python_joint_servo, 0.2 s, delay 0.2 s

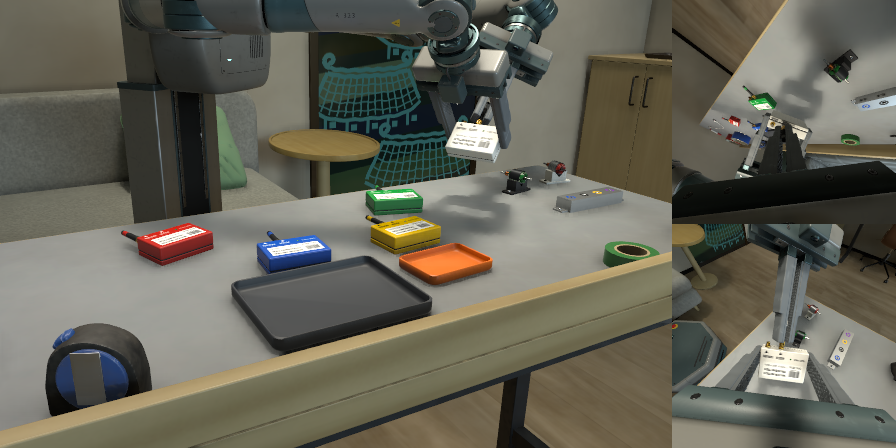R joints 89 42 -90 61 127 -73 111, 762 -254 912, 7 65 -76, 99 -12 -2, 79. L joints 83 -10 -63 28 106 -75 -36, 759 -222 939, -10 -75 -65, 90 21 -39, 7. Torso joints 607. Camera 992 -1202 1095, -43 84 -34, 89 46 0
right.servo_j([1.555, 0.731, -1.566, 1.072, 2.225, -1.275, 1.929])
right.gripper.move(0.079)
left.servo_j([1.452, -0.168, -1.092, 0.487, 1.856, -1.307, -0.637])
left.gripper.move(0.007)
torso.move(0.607)

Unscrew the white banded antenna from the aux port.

right.servo_j([1.555, 0.732, -1.565, 1.072, 2.225, -1.278, 1.924])
right.gripper.move(0.065)
left.servo_j([1.442, -0.150, -1.097, 0.525, 1.860, -1.295, 0.465])
left.gripper.move(0.000)
